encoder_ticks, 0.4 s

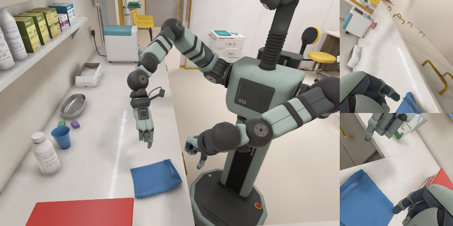R joints 141 28 24 88 9 -38 -67, 568 -183 129, -1 -3 -100, 56 83 -3, 30, tips 13 10 105, 13 69 105, 6 36 62, -8 34 56. L joints 124 6 35 66 -19 -67 -87, 528 -13 126, 8 -8 -99, 50 86 -3, 30, tips 13 -10 105, 12 -68 105, 5 -37 62, -8 -34 55. Torso joints 700. Camera 942 208 610, -65 -52 -56, -64 76 4
3650,2369,2322,3052,2147,1611,1289,30,13,10,105,13,69,105,6,36,62,-8,34,56,3459,2119,2446,2802,1831,1289,1055,30,13,-10,105,12,-68,105,5,-37,62,-8,-34,55,700

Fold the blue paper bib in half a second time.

3702,2410,2300,3093,2149,1603,1275,30,13,10,105,13,68,105,6,36,63,-8,34,56,3499,2126,2435,2829,1834,1283,1061,30,13,-10,104,12,-68,105,5,-37,62,-8,-34,55,700
